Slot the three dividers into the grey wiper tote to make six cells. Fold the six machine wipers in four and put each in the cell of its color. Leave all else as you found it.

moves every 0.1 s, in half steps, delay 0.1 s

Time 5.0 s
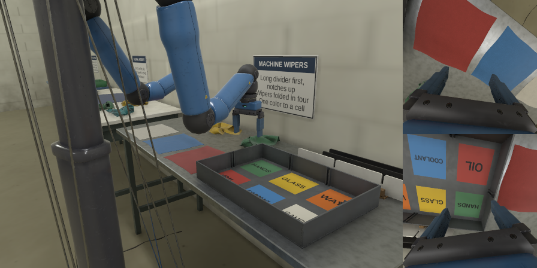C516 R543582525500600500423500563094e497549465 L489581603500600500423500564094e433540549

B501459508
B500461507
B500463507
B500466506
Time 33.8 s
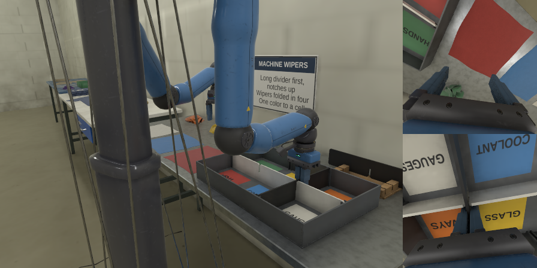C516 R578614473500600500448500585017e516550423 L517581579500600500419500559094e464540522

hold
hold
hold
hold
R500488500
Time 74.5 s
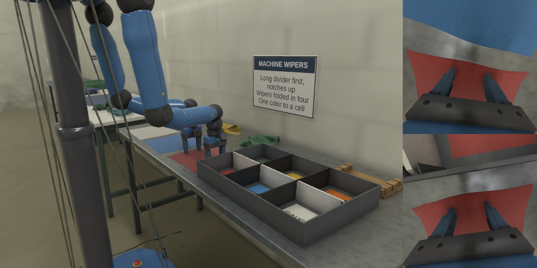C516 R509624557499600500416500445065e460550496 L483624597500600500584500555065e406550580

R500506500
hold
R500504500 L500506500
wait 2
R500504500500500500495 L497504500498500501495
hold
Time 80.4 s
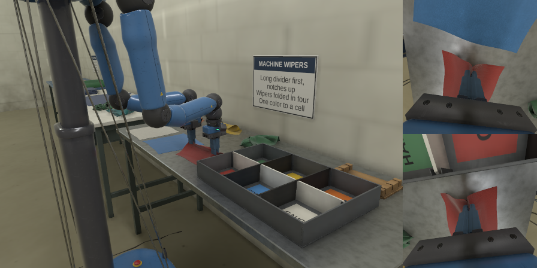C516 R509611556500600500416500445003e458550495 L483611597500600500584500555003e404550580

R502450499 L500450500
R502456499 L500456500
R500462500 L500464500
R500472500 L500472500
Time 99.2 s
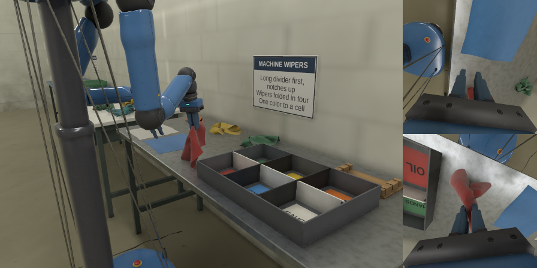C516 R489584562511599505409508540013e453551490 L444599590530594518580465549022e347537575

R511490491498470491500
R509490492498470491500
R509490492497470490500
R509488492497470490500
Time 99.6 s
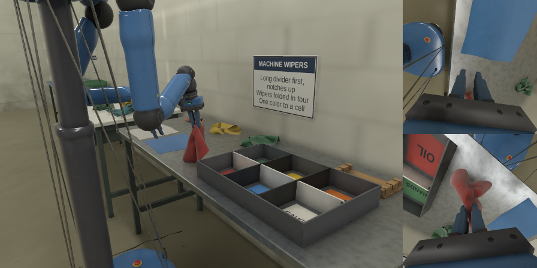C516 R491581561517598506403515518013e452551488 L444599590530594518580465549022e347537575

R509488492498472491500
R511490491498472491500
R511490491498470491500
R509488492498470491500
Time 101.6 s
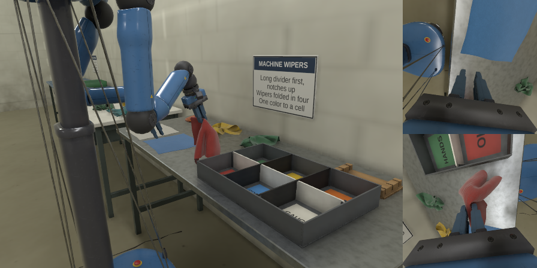C516 R497574556529594518420534450012e448550479 L444599590530594518580465549022e347537575

hold
hold
hold
hold
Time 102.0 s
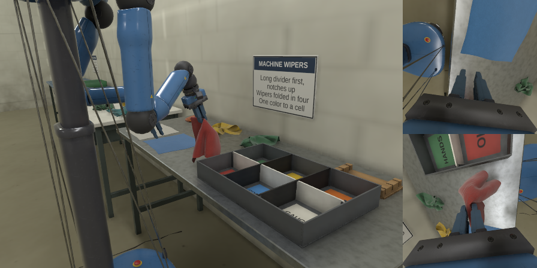C516 R497574556529594518420534450012e448550479 L444599590530594518580465549022e347537575

hold
hold
hold
hold
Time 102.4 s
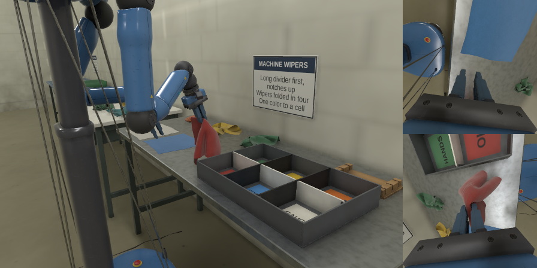C516 R497574556529594518420534450012e448550479 L444599590530594518580465549022e347537575

hold
hold
hold
hold
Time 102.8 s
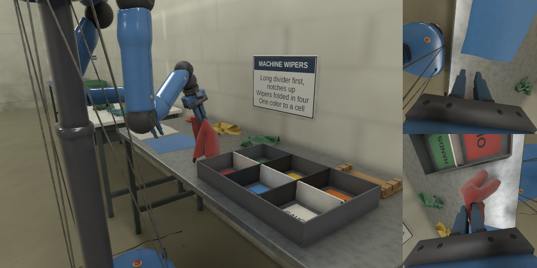C516 R497574556529594518420534450012e448550479 L444599590530594518580465549022e347537575

hold
hold
hold
hold
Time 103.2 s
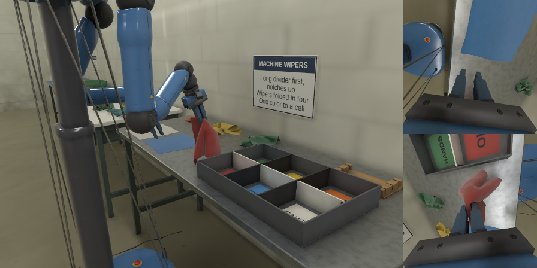C516 R497574556529594518420534450012e448550479 L444599590530594518580465549022e347537575

hold
hold
hold
hold
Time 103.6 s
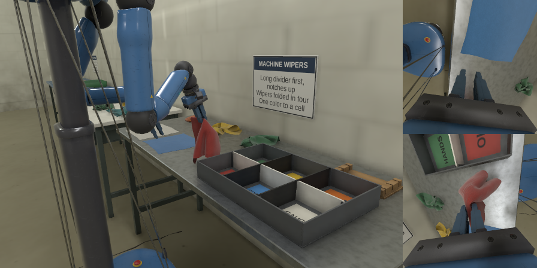C516 R497574556529594518420534450012e448550479 L444599590530594518580465549022e347537575

hold
R503502503
R506506508498500501500
R510510515497500503500
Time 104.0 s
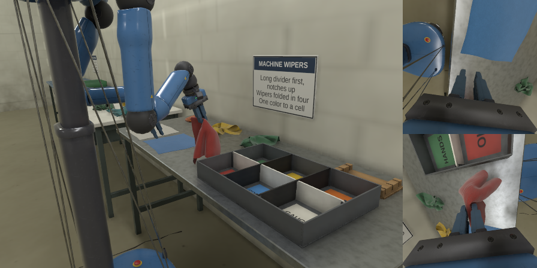C516 R498575556528594517420533450012e449550480 L444599590530594518580465549022e347537575

R511512520498500504500
R515514524497500505500
R517518527497500505500
R518520529497500505500
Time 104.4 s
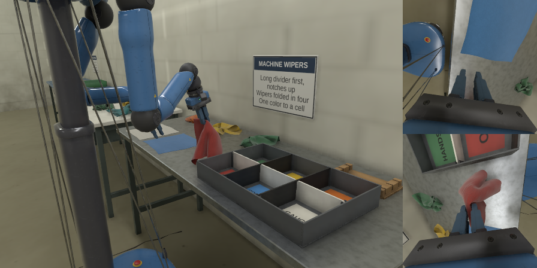C516 R501578561525596515419529450012e451551485 L444599590530594518580465549022e347537575

R518518529495500507500
R517518530496500508500
R517520530498500507500
R518520529497500505500
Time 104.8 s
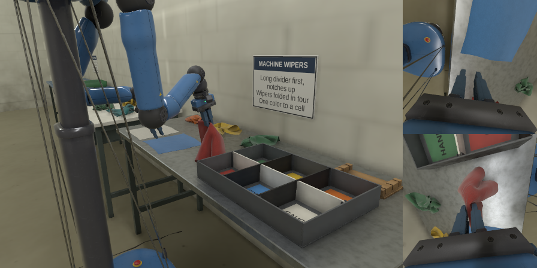C516 R505583568519597512417523449012e456550495 L444599590530594518580465549022e347537576

R517518527497500505500
R512520524497500505500
R507524518498500504500
R501528507
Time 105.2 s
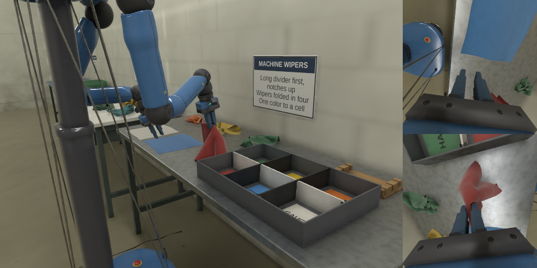C516 R508588573516598509416518448012e460549501 L444599590530594518580465549022e347537576

R494530499503500497500
R485532491503500495500
R480530488503500495500
R479528486505500493500
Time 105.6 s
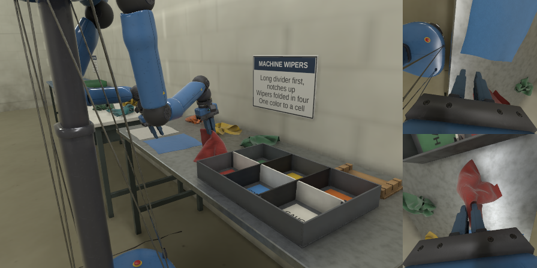C516 R506594573518598511417521448012e458550498 L444599590530594518580465549022e347537575

R477524485505500491500
R475522485507500489500
R475522485507500489500
R473522483507500489500
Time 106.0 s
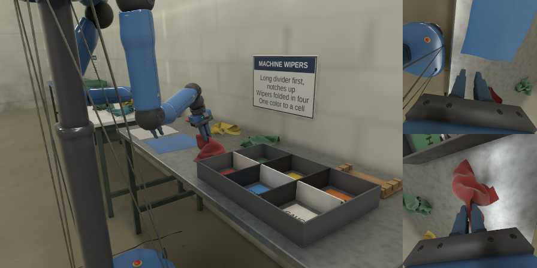C516 R500600569526595516419530450012e452551487 L444599590530594518580465549022e347537575

R473522483507500489500
R475524485507498489500
R475524485507498489500
R475522485507500492500
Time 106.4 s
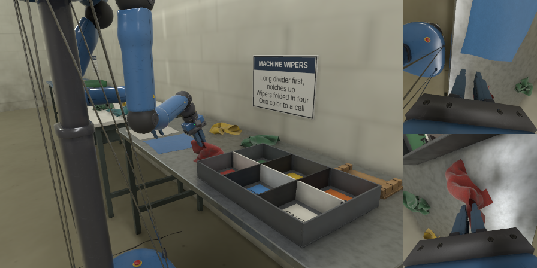C516 R494605565534592521422540451012e449550478 L444599590530594518580465549022e347537575

R475522485507500492500
R475524482507500489500
R473522483507500489500
R475522485507500489500
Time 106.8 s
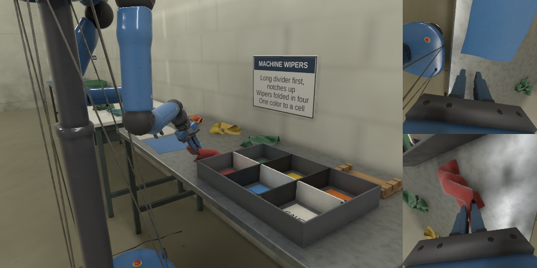C516 R489610562540588525426548453012e448549469 L444599590530594518580465549022e347537575

R475522485507500489500
R475522485507500489500
R475520485507500489500
R477518485507500489500
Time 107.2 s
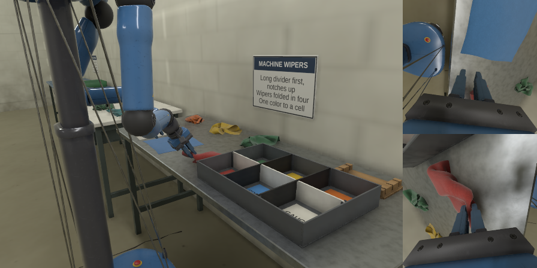C516 R483615558548583530430556456012e450548463 L444599590530594518580465549022e347537575

R481516487507500492500
R485510491503500495500
R491506495502500496500
R495504497
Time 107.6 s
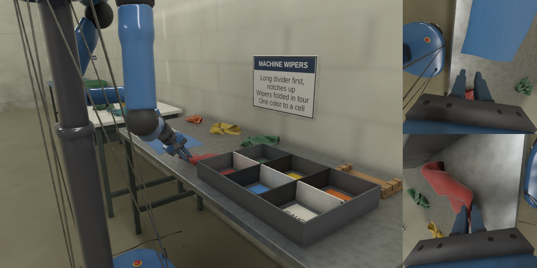C516 R480618556552579532433561458012e453547461 L444599590530594518580465549022e347537575

hold
hold
hold
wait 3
R503490503 L503498503497500500540
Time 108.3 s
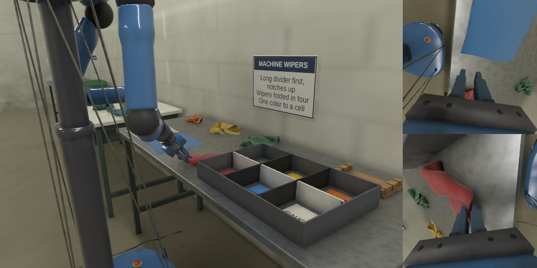C516 R479618556552579532433562458012e453547461 L444599590530594518580465549022e347537575

R505480503 L505496506495500497540
R508470504 L506494511492500496540
R509460505 L507492515489502496540
R512448508 L511488517484504493529
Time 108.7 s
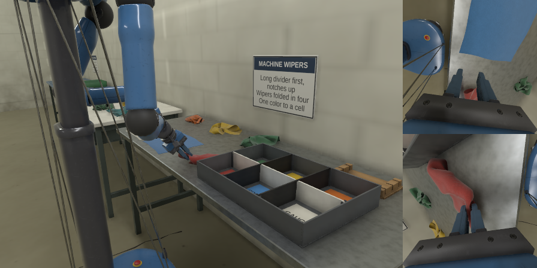C516 R481613557552579532433561458012e452547460 L445598592531594513579466551049e348537567

R515442509 L514486520481504492500
R516438510 L515486524481502492500
R516438510 L515488524482502491500
R517436512 L515488521480504491500
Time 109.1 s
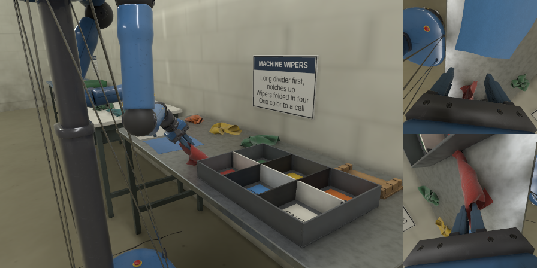C516 R484600559552579533433561458012e451547460 L448595597537593499579469554070e359540554

R516438513 L518488519477504490500
R517438515 L522490518474504490500
R518440516 L525492515470506488500
R519440518 L524492514470506488500
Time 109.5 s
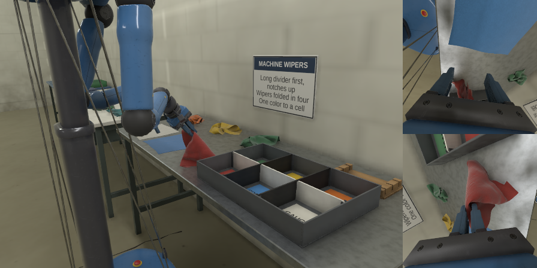C516 R487588561552579533433561458012e450548463 L451593600543589484578472556070e370544553

R519440518 L524492514470506488500
R518440516 L526490513470506488500
R518440516 L527490514470506488500
R518438516 L525490515468506490500
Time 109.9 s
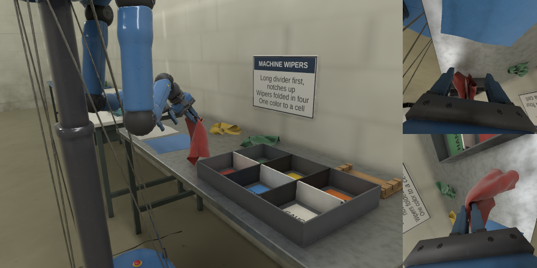C516 R492573565552579533433561458012e449549472 L458591604550576459579479558070e385549563

R517438517 L524488514468508490500
R517440517500502500500 L524488514470506488500
R518440516 L525488515469506487500
R518440516 L525488515469506487500
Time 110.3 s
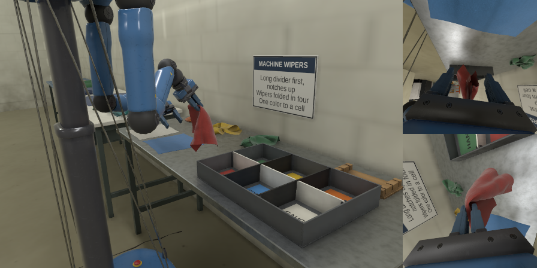C516 R496559569552579532433561458012e451551483 L463589607554559440580486558070e393551574

R518440516 L524488517470506488500
R519438518 L524488517468506490500
R519440518 L524488517468506490500
R518440516 L524488517470506488500
